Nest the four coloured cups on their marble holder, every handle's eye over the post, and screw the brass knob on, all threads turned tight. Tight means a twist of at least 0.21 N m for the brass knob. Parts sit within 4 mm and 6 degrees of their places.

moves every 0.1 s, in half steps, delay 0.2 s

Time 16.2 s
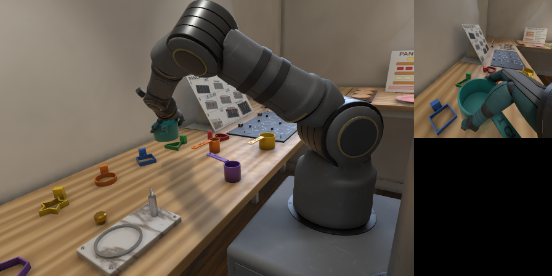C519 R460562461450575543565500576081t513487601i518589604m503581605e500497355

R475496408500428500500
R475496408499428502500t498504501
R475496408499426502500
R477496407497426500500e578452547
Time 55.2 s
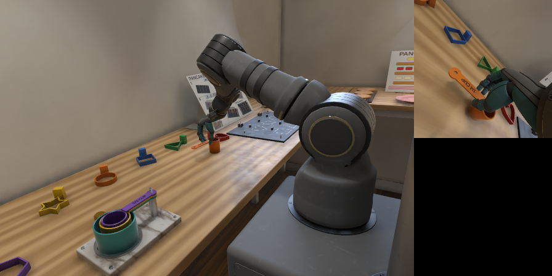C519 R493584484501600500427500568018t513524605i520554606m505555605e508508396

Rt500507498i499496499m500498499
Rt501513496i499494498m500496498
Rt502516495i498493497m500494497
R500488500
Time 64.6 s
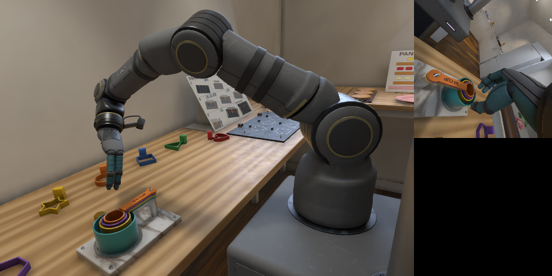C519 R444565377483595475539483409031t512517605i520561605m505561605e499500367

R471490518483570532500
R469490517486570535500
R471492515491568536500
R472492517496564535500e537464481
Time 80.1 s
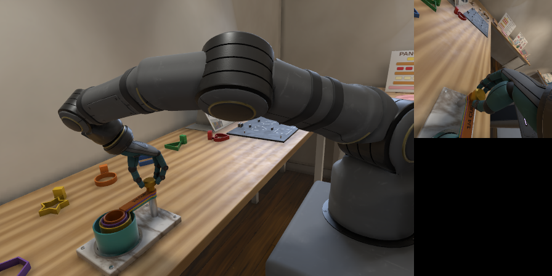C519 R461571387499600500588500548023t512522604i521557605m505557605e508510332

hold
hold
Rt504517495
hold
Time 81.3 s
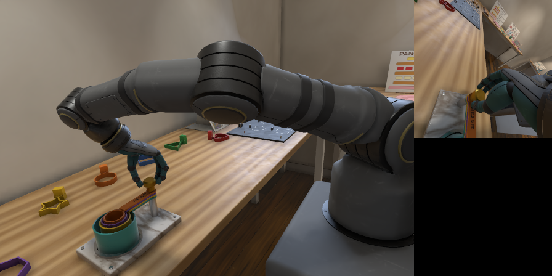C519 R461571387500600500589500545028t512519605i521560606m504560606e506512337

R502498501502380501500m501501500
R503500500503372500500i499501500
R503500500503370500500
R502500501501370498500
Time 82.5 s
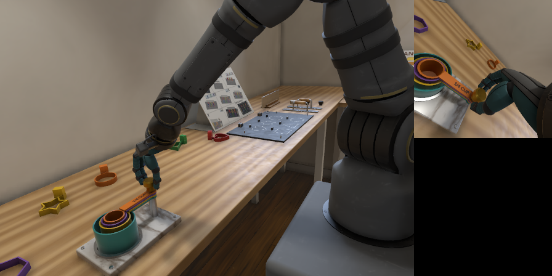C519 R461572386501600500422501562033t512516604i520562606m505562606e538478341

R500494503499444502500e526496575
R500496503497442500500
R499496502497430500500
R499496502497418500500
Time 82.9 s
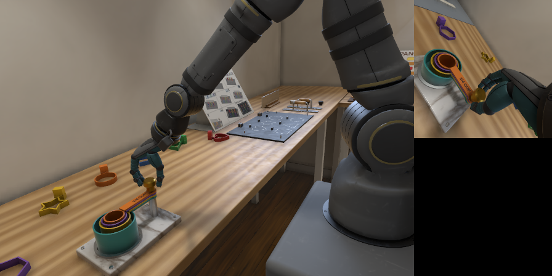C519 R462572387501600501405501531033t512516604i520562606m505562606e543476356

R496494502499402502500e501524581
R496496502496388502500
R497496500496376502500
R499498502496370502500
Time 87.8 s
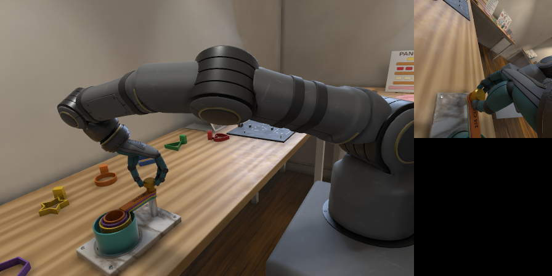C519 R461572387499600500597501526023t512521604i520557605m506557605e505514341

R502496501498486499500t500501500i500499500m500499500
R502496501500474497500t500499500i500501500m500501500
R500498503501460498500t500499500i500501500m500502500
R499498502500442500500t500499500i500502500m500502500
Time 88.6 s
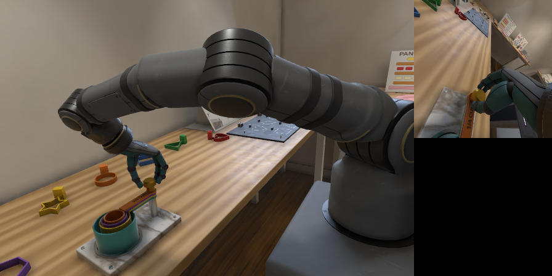C519 R461571387500600500580501561030t512518604i520561605m506561606e508509334

R503500500501370498500m500501499
R503500500503368500500t501500500
R503500500502368501500
R503500500500368500500
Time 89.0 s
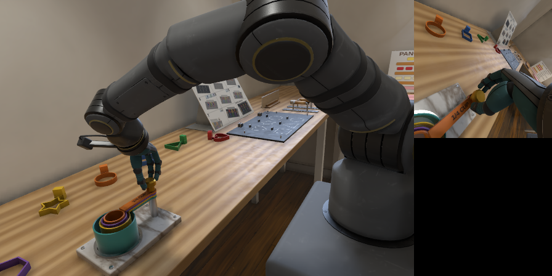C519 R461571387500600499520501598032t512517604i520562605m506562605e520498324

R503502500500372500500
R500502500500386500500
R500500500499402502500
R499498502499416502500
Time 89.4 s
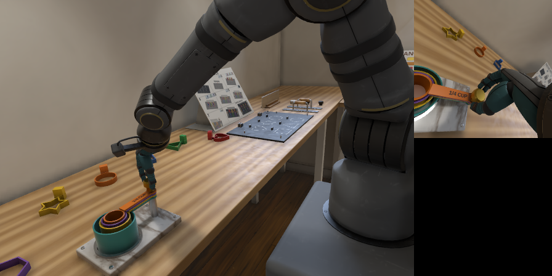C519 R461572387501600500447501585033t513517604i520562605m506562605e533483331

R500494503499428502500
R499492504500438503500e533486588
R499494504499442502500e528494579
R500496503499444502500
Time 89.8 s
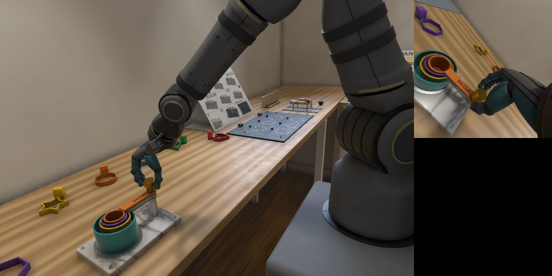C519 R461572386501600500413501549033t513517604i520562605m506562605e540476349

R498496503497436500500
R499496502497422500500e519514585
R496496502497408500500
R496494502496392502500
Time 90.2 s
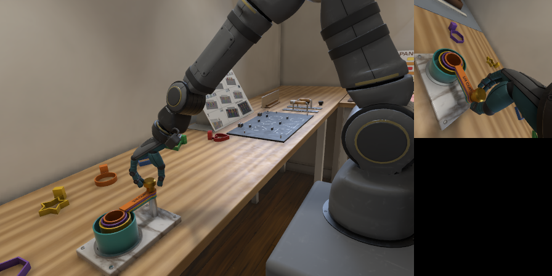C519 R462572387502600501401501516033t513517604i520562605m506562605e544476362

R496496502496380502500
R499496502496372502500
R500498503496374502500
R502500504497384500500
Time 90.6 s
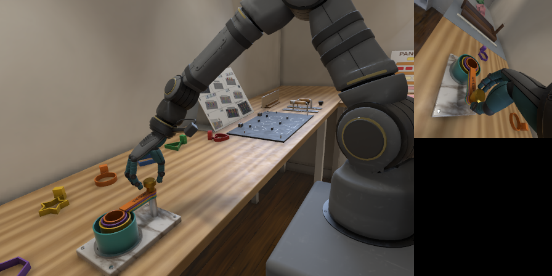C519 R461571387501600501411501455033t513517604i520562605m506562605e545480376

R502502504498406499500
R502500504498440499500
R502500501
hold
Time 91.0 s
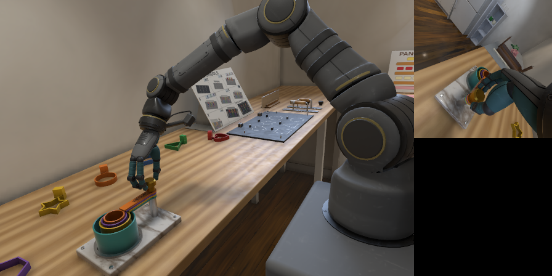C519 R461571387500600501456500410033t513517604i520562605m506562605e538491387

hold
hold
R502500501500506500500t500504500i500496500m500497500
R500500500500514500500t500505500i500495500m500496500
R500498500500526500500i500495500m500496500
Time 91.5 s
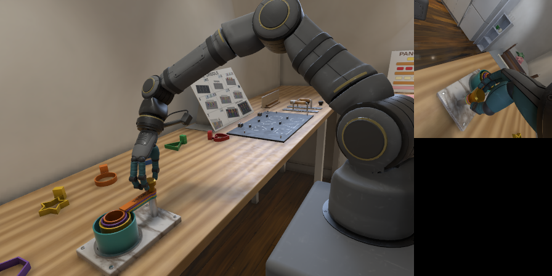C519 R461571387500600500462500407033t513517604i520562605m506562605e536493388

R500498500500538500500t500499500m500496500
R500498500500558500500i499500500m500496500
R502498501500576500500t500501500i499498500m499500500
R500498503500598500500t501509498i499496499m500499499
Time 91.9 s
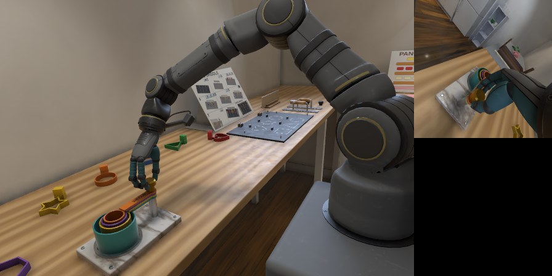C519 R461571387500600500451500413026t512519604i521558606m506558605e538491387

R502500501500614500500t502516496i499492498m500496498
R502500501500624500500t502519495i499491497m500493497
R502500501500624500500
R502500501502610501500i499491498
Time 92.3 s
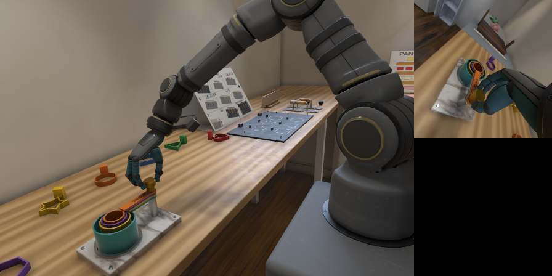C519 R461571387501600500414501449024t512520604i520556605m505557605e544483380

R502500501502594501500m500493498
R500500500502576501500t504516496
R500500500500564500500i498489497
R500500500500558500500e477500422
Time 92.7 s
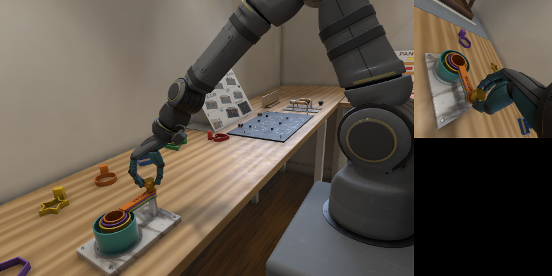C519 R461572387501600500401501513023t511522604i521557606m505557604e545476365

R500500500500558500500
R500500500501560498500e472510418
R500500500501574498500
R499500502504594498500e454536392
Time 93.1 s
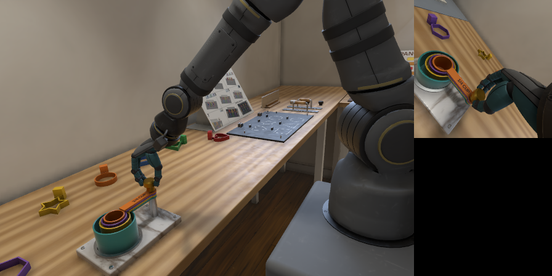C519 R461572387500600499412501548023t512521604i520557606m506557605e542476352

R499498502504614498500
R499496502506624499500
R499496502504628498500
R499498502504630498500
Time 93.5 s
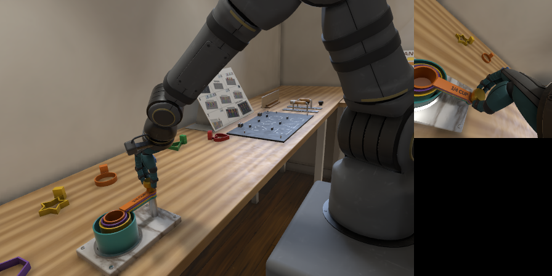C519 R461572387500600498446502584023t512521604i520557606m506557605e535480336

R499498502501630498500
R499498502501630498500
R500498500501630498500
R500498500500630497500
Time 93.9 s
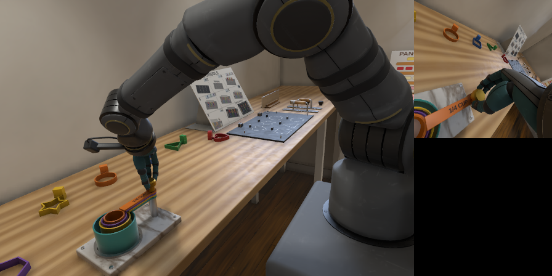C519 R461572387499600499519501598023t511520604i520556605m505556605e523493326

R500498500500622497500t505518495i499491497
R500498500500608497500
R500498500500578497500
R500498500500546497500
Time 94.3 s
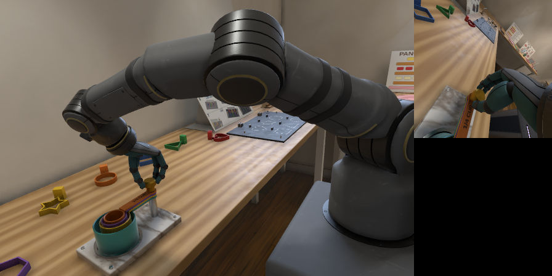C519 R461572387499600500581501559023t511521604i520556605m505557605e510507333

hold
hold
R500498503498500499500
hold
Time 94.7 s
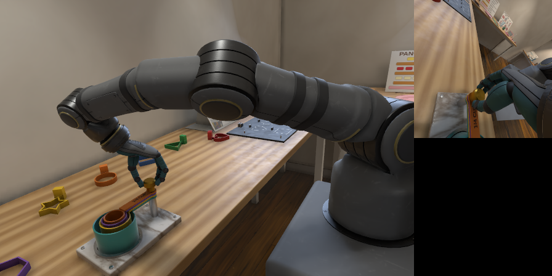C519 R461572387499600501596500527023t512522604i521557605m506557605e506512341

Rt505516495
Rt504512497i498493498m500495498
R500498503500492500500t501503500i500498500m500498500
R500498503500486500500t500499500i500501500m500501500
R502498501501472498500t500499500i500501500m500501500
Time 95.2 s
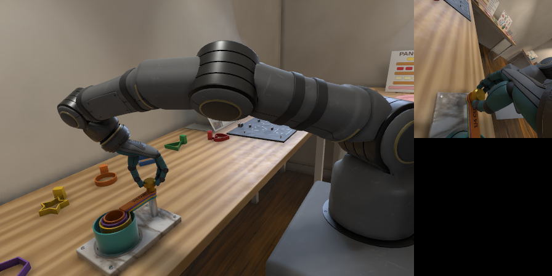C519 R461572387499600500596501527023t512521604i521557605m506557605e506512342

R502498501500458497500t500498500i500502500m500502500
R500498500500438497500t500498500i500502500m500502500
R502498501500420500500t500497500i500503500m500503500
R502498501500400500500m500502500
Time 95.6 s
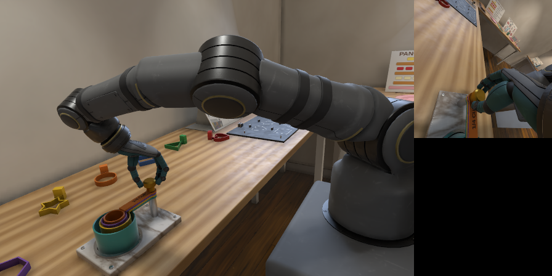C519 R461572387500600500592500539027t512519604i521559606m505559605e507511339

R502498501500384500500t501498500
R502498501501374498500t501499500
R503500500501370498500t501500500
R503500500500368500500i499500500
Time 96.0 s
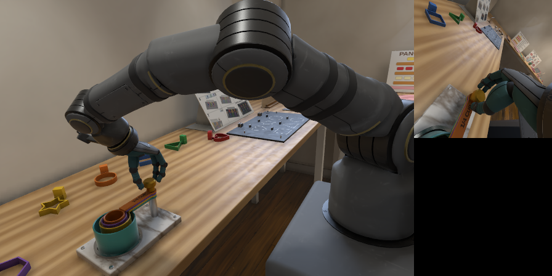C519 R461571387499600499559501580033t512517604i521562606m505562605e514501330

R501500498500368500500
R500500500500370500500
R500502500500374500500
R500502500499388502500
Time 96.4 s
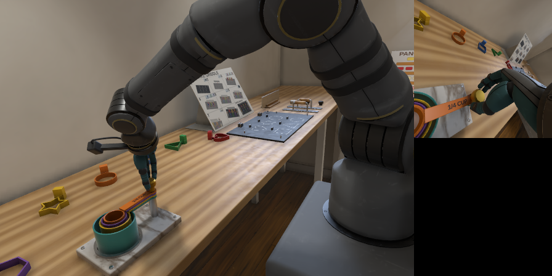C519 R461571387500600499487501599033t512517604i520562606m505562605e528487328

R502500501499404502500
R500496503500418503500
R500494503500430503500e535482589
R499494504499440502500
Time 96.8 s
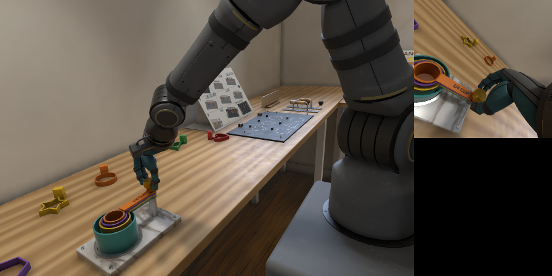C519 R461572387501600499428501569033t513517604i520562606m505562605e537478343

R500496503499444502500
R498496503499446502500e525502577
R499496502499436502500
R497496500497422500500
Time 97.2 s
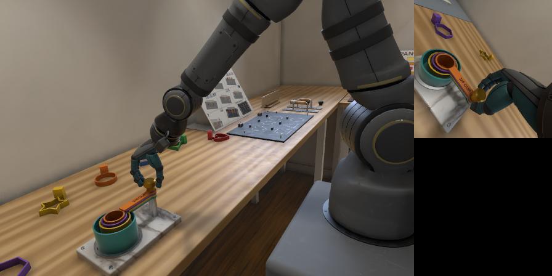C519 R462572387501600500407501537033t513517604i520562606m505562605e543475357

R496496502497406500500e516528598
R496494502496390502500
R496496502496378502500
R498496503496372502500
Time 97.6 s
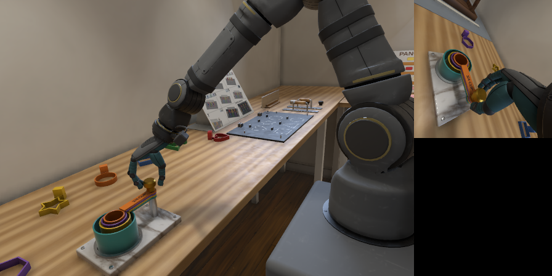C519 R462572387502600501400502495033t513517604i520562606m505562605e547478371

R499498504497374500500
R502500504496384499500
R503502502498406499500
R503502502498440499500
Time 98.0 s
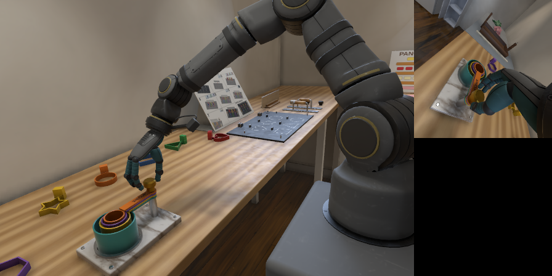C519 R461571387500600501428501431033t513516604i520562606m505562605e544487386

hold
hold
hold
hold
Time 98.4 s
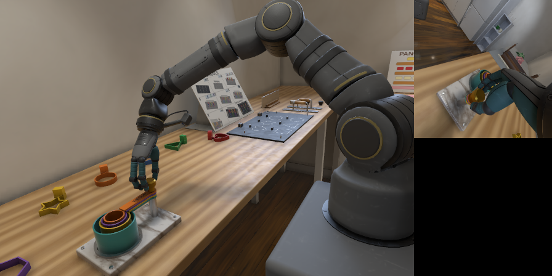C519 R461572387500600500464500407033t513517604i520562606m505562605e537495392

R500498500500506500500t500504500i500495500m500496500
R500498500500514500500t500505500i500494500m500495500
R500498500500526500500t500505500i500494500m500495500
R502500501500538500500t500499500i500498500m500495500
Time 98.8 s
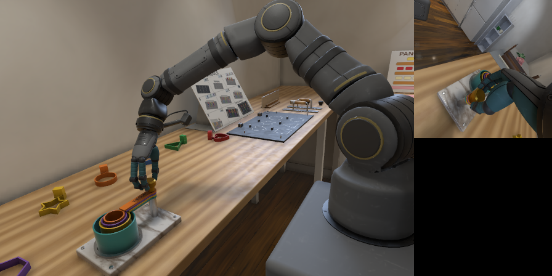C519 R461571387500600500463500407029t513518604i520559606m505560605e537495392

R500500503500558500500t500501500i500498500m500499500
R500500503500578500500t501509499i500495499m500497499
R500498503500600500500t502516496i499492497m500494497
R502498501500616500500t503519495i498490497m499492497
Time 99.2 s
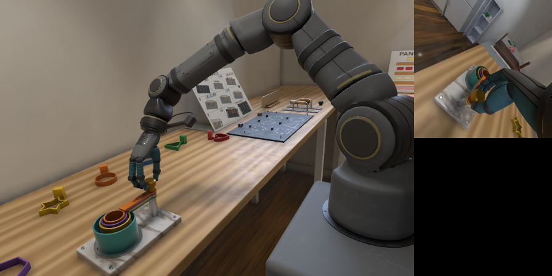C519 R461571387500600500441500419026t512518605i520557606m506557606e541491390

R502500501500624500500
R502500501500626500500t503519494i498489497m500492497
R502500501500610500500t503519495m500492497
R502498501502590501500t503518495
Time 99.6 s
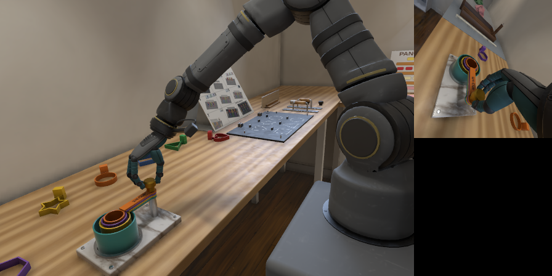C519 R461572387501600500404501473023t512521604i520556605m505556605e547482380

R500498500502574501500
R500498500502564501500
R500498500500558500500e478496420
R500498500500556500500
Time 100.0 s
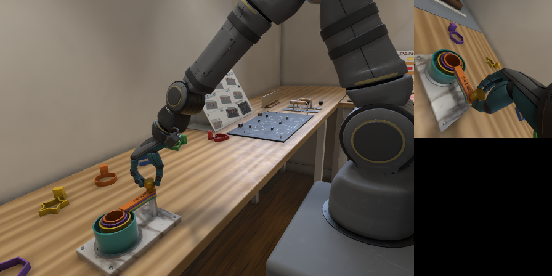C519 R461572387501600500404501526023t512521604i520556606m505556605e545476363

R500500500500558500500e475508423
R500500500501568498500
R500498500502590497500e458528403
R499498502504610498500
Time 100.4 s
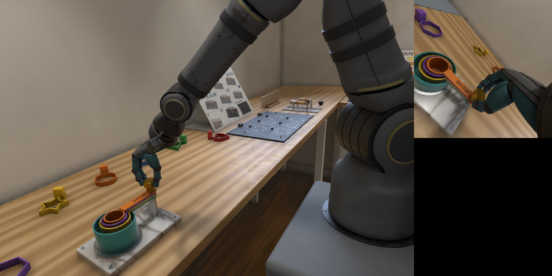C519 R461572387500600498418501557023t511521604i520556606m505556605e541476351

R499496502506624499500
R499496502506628499500
R499496502504630498500
R499496502501630498500t504519495
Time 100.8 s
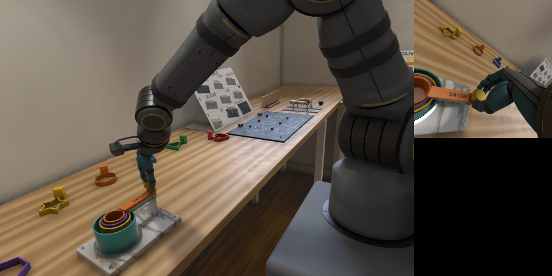C519 R461572387500600498467501594023t511521604i520556606m505556605e533482335

R500498500501632498500
R500498500501632498500
R498498499501632498500
R498498499500626497500
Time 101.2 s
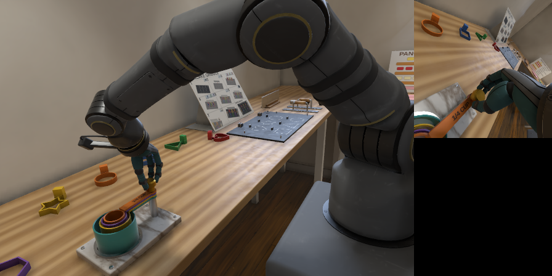C519 R461572387499600499542501591023t511520605i520556605m505556605e520494329

R500498500500614497500
R500498500500590497500t506518494
R500498500500556497500
hold
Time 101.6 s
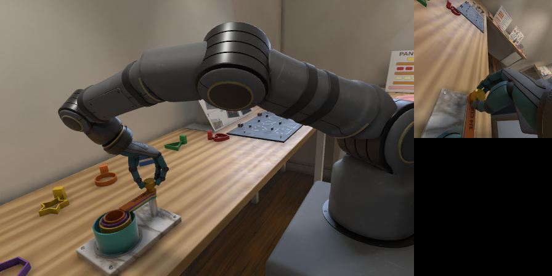C519 R461572387499600501591501541023t511521605i520556606m505557605e508508337

hold
hold
hold
R500496503498494499500t502511497i499493498m500495498
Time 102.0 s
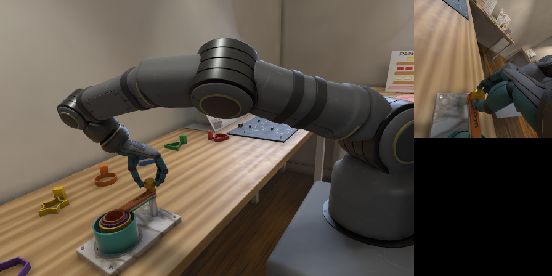C519 R461572387500600501597500524023t512521604i520557606m505556605e506512343

R500496503498486499500t500502500i500499500m500499500
R499496502498474499500t500499500i500501500m500501500
R499498502500460500500t500499500i500501500m500501500
R499498502500440500500t500498500i500502500m500502500
R502498501500422500500t500498500i500502500m500502500
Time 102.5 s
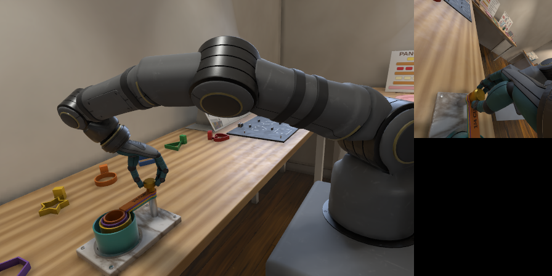C519 R461572387500600500595500530025t512520604i520558606m505558605e506511342

R502498501500400500500t500496500i500504500m500504500
R502498501501384498500t500497500
R503498500501374498500m500501500
R503498500501370498500t501500500
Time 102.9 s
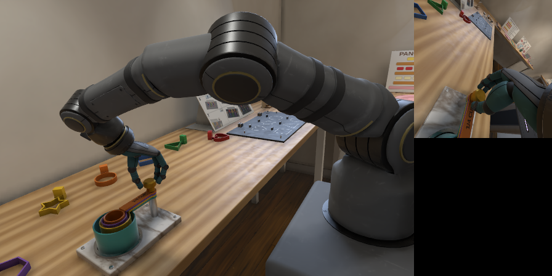C519 R461572387499600500575501566031t512518604i520561606m505561606e511504334

R503500500500368500500i500499499
R502500501500368500500
R502500501500368500500m501500500
R501502498500370500500
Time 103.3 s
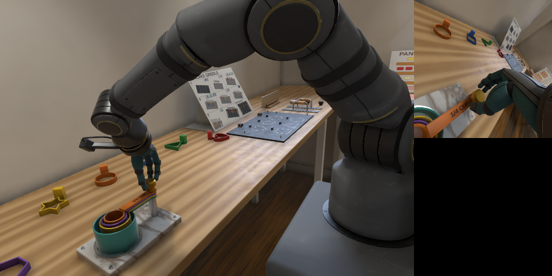C519 R461571387500600499511501599034t513516604i520563606m505562606e524490329

R501502498500384500500
R500500500499398502500
R499498502500414503500
R499494504500428503500
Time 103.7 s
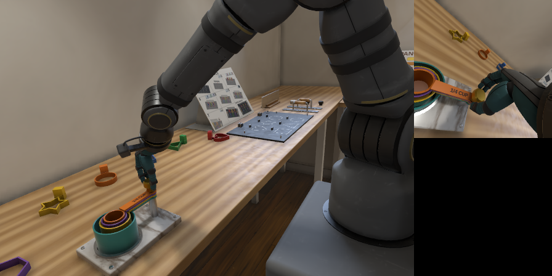C519 R461572387501600499440501580033t513516604i520562605m506562606e536479339

R499494504500440503500e531490579
R499494504499444502500
R500498503499446502500
R499496504497438500500e525508582
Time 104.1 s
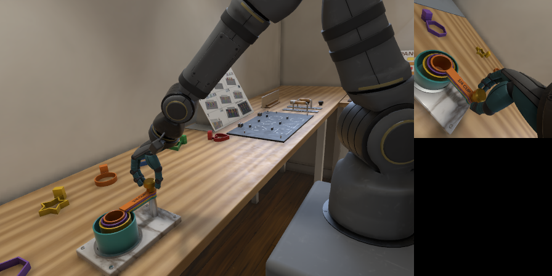C519 R461572387501600500411501545033t513516604i520562605m506562606e542476354

R499496502497426500500
R496496499497412500500
R494494501496396502500
R496494502496382502500
